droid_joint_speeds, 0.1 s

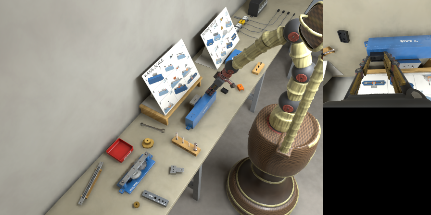R joints 0 -2 15 132 -14 10 18, 503 -12 108, 42 -4 -91, 9 100 -1, 44. Torso joints 165. Base. Camera 28 1258 1472, 38 -54 -75, -86 -51 -7

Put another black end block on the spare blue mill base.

[0.00, 0.00, 0.00, 0.00, 0.00, 0.00, 0.00, 0.58, 0.000, 0.000, 0.000, 0.00]
